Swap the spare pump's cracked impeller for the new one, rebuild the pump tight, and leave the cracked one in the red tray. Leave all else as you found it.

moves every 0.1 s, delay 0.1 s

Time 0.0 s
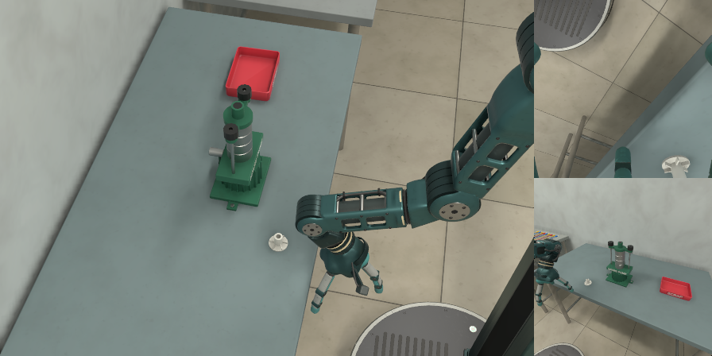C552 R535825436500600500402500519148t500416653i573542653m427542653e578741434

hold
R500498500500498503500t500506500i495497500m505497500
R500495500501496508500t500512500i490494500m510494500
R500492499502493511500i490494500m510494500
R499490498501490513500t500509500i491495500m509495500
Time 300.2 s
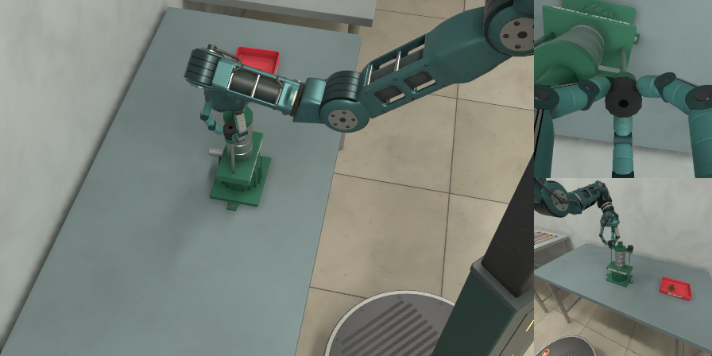C552 R476771498500600500452500412029t500478652i520512652m480512652e532720468

R500500499500449500500t500493500i506503500m494504500
R500500500500445500500t500490500i508505500m493504500
R500499501500445501500t500491500i506504500
R501499502500446501500t500496500
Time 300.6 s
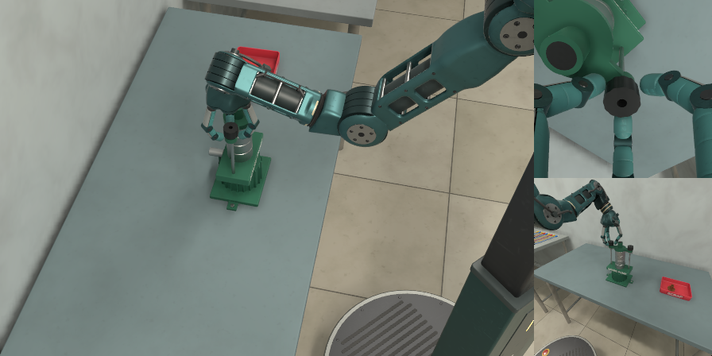C552 R476772498501600499529499404044t500469652i526515652m474515652e544730466

R501499501501449501500t500505501i497498501m504498501
R500499501501459501500t500511500i491495500m509495500
R500500501500475501500t500511500i491495500m510494500
R500501500500499500500t500506500i495497500m505497500
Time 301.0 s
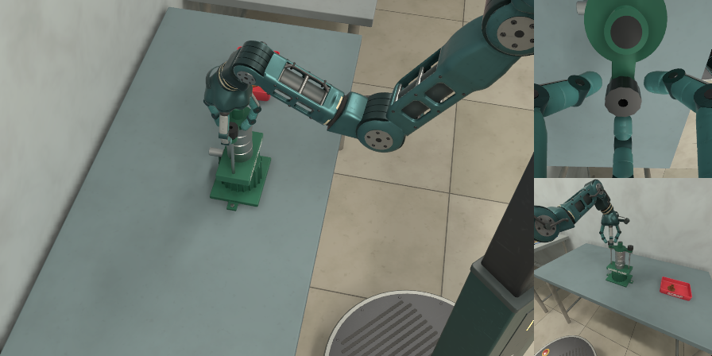C552 R476771498500600500580500440040t500472653i525514652m476514653e550733468

R500501500500522499500t500509496i488493495m513493494
R500501500500540499500t500519490i477487486m525486484
R500501500500551500500t500523487i472484481m529483480
R500500500500555500500t500525486i470483478m532482477
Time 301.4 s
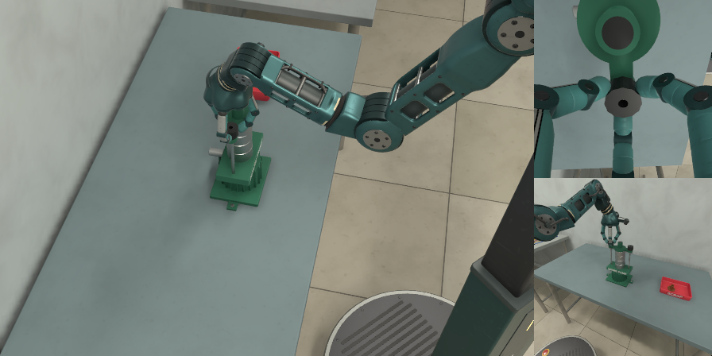C552 R476772498500600500555499416026t500479651i518510651m481511652e545731467

R500500500500555500500t500527484i467481475m534480474
R500500500500555500500t500528482i466480472m536479471
R500500500501551500500t500519490i476486485m526485484
R499500500501541499500t500504498i494496497m507496497
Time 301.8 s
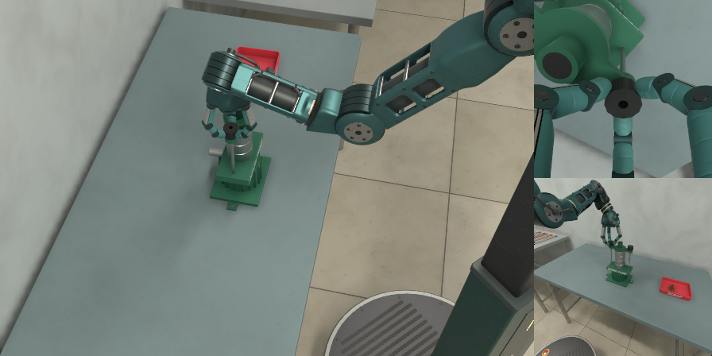C552 R476772498500600499486499401025t500480651i518510651m482511651e537725467

R499500500500525500500t500499500i501500500m499500500
R500500500500500500500t500499500i501501500m499501500
R500500500499478500500t500498500i501501500m498501500
R499500499499460500500t500498500i501501500m498501500
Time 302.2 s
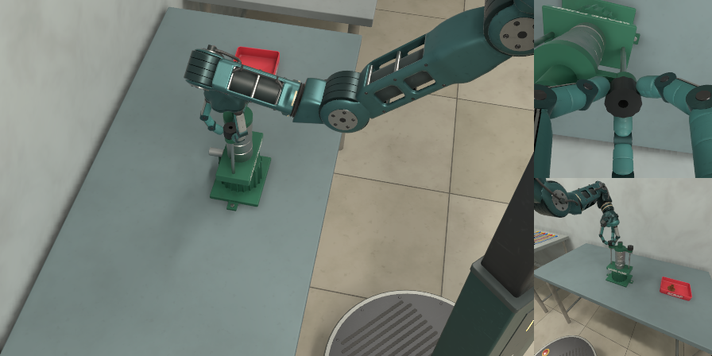C552 R476772498500600500456500410029t500477651i520512651m480512652e533722468

R500500500500449500500t500493500i506503500m493504500
R501500501501445500500t500491501i507504501
R501499501500446501500m495503501
R501499501500446501500t500497501
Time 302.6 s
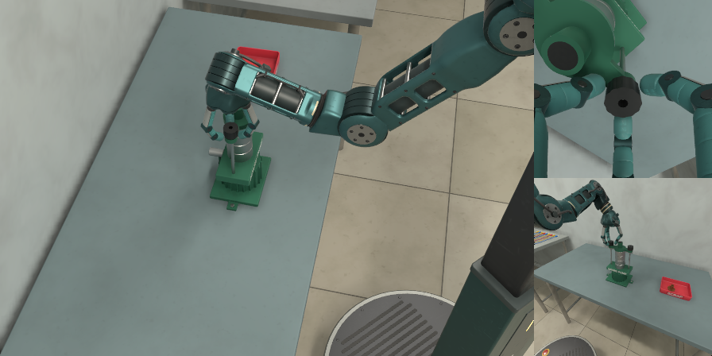C552 R476772498501600500529500404043t500470652i525515652m474515652e544730466

R500500501500449500500t500503501i497498501m503499501
R500500501501459500500t500510500i492495500m508495500
R500499501500475501500t500512500i490494500m511494500
R501500500500499500500t500502499i497498499m503498499
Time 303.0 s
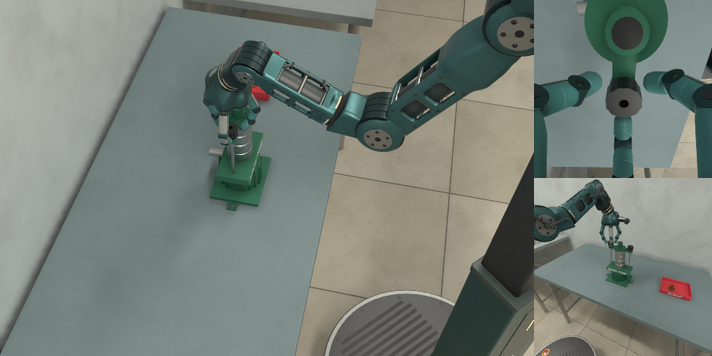C552 R476771498500600500582500443036t500474653i522513653m477513653e550733468

R501500500500522500500t500510496i487492494m514492494
R500501500500540500500t500519490i475486484m526485483
R499501500500551500500
R499501500500554500500t500520490i475486484m527484483
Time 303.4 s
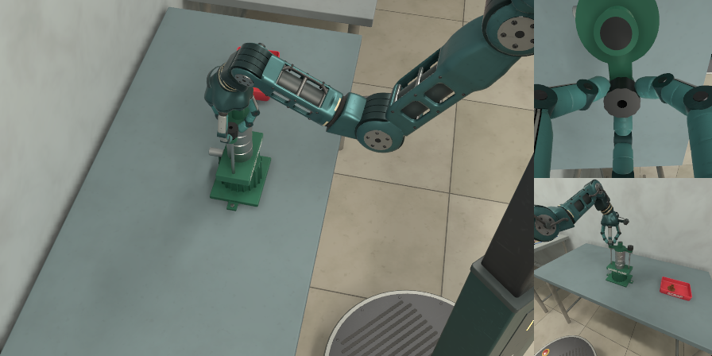C552 R476772498500600500563500422026t500478651i518510651m481511652e548732467

R499501501500555500500t500523488i472484481m530483480
R499501501500555499500t500526486i468482477m533481476
R499501501500552499500t500518491i478487486m524486485
R499501501500541499500t500504499i494497498m506497498
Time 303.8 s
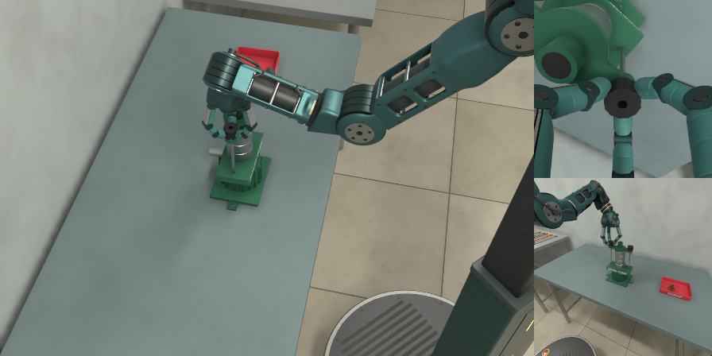C552 R476772498500600500477500403025t500479651i517510651m482511651e534723467

R499501501500525499500t500499500i501500500m499500500
R499501500500501500500t500498500i501501500m499501500
R500501500500478500500t500498500i501501500m498501500
R500501500499460500500t500498500i501501500m498501500
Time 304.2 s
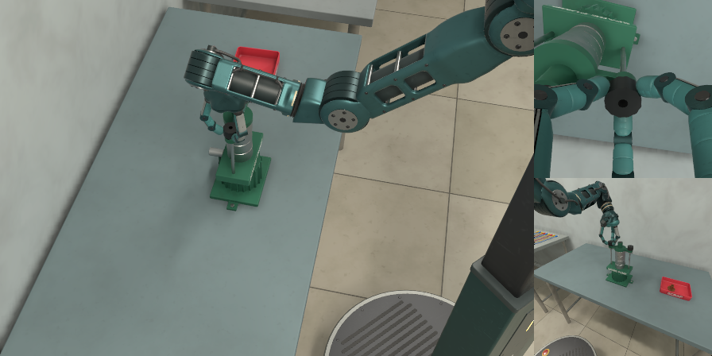C552 R476772498500600500456500410030t500477651i520511651m480511652e533722467

R500500500499449499500t500493500i506503500m493504500
R501500500500445500500t500491500i508505500
R501500501500445501500t500493501i507504501
R501499501500446500500t500497501i504502501m497502501
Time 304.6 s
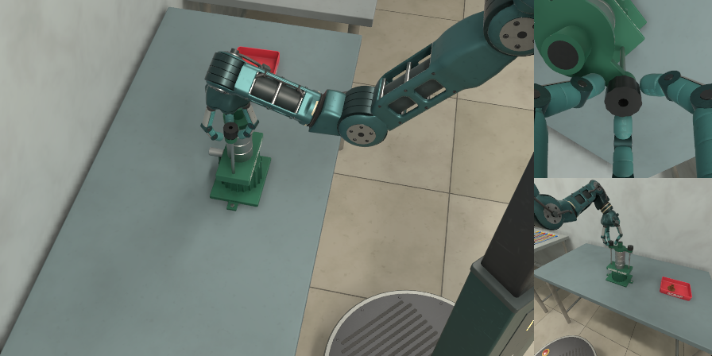C552 R476772498501600499519499402040t500471652i524514651m475514652e542728466

R501499501501449500500t500503501i497499501m503498501
R500500501501459501500t500509500i491495500m508495500
R500500501500475501500t500512500i490494500m510494500
R500500500499499500500t500505499i497498499m502499499
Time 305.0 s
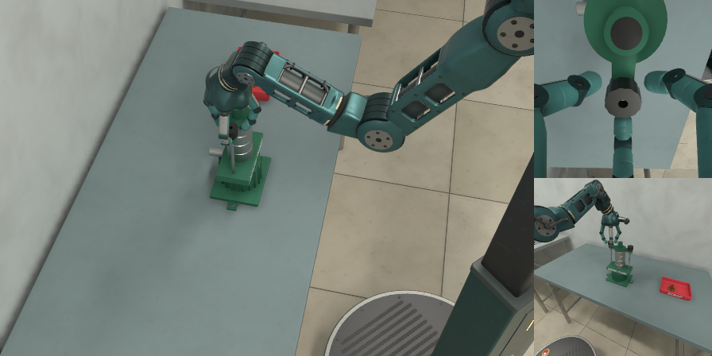C552 R476771498500600501580500440041t500471653i525514653m476514653e550733468

R500500500500522500500t500510496i488493494m513493494
R501501500500540500500t500518490i477486485m525485484
R500501500500551500500
R500500500500555499500t500519490i476486485m526485484
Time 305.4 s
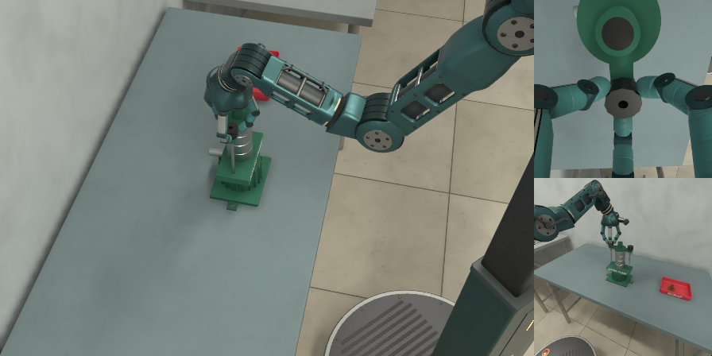C552 R476772498500600499555500416026t500479651i518510651m481511651e546731467

R500500500500555499500t500522489i473484482m529483481
R500500500500555500500t500525486i469482478m532481476
R500500500501551500500t500517491i478487487m523487486
R499500500501541500500t500504499i495497498m506497498
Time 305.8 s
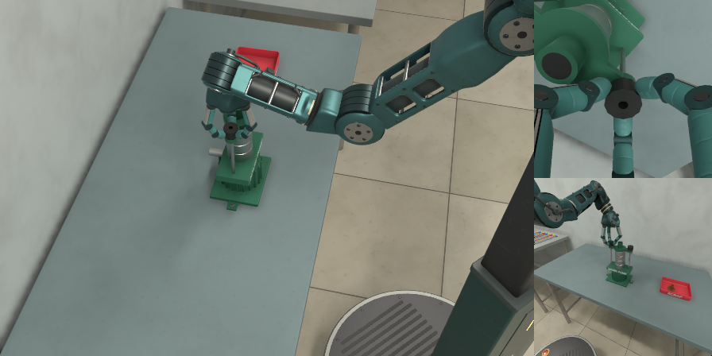C552 R476772498500600500476499403025t500480651i518510650m481511651e534723467

R499500501500528500500t500499500i501500500m499500500
R500500501499514500500t500498500i501501500m499501500
Rt500498500i501501500m498501500
Rt500498500i501501500m498501500
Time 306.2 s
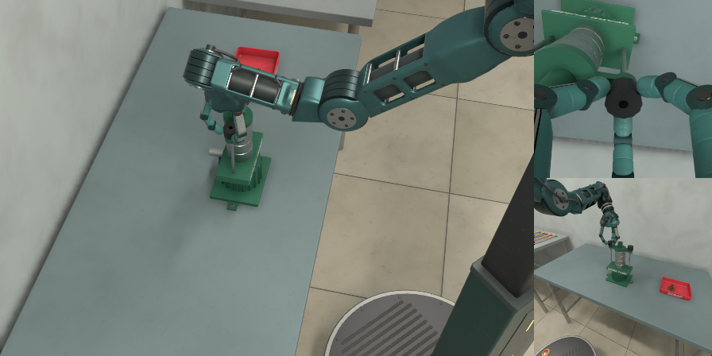C552 R476772498500600500444500417030t500477651i520512651m479512652e530719469

Rt500494500i505503500m494503500
Rt500493501i507504501m494504501
Rt500494501i507504501
R500500500500499500500t500496501i504502501
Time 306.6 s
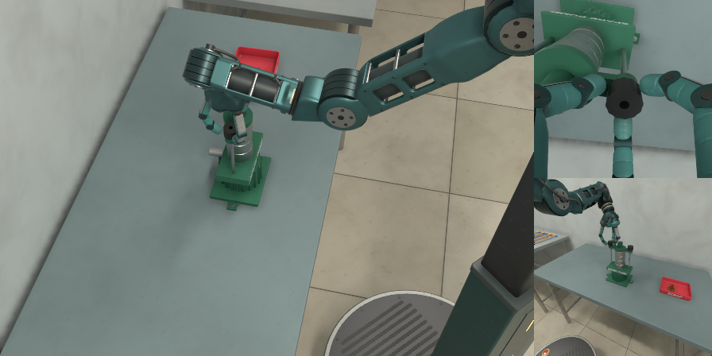C552 R476772498500600500444500417042t500471652i525514651m474515652e530719469

R499500499500490500500
R499500499500478500500
R500500499500463500500
R500500500500452501500
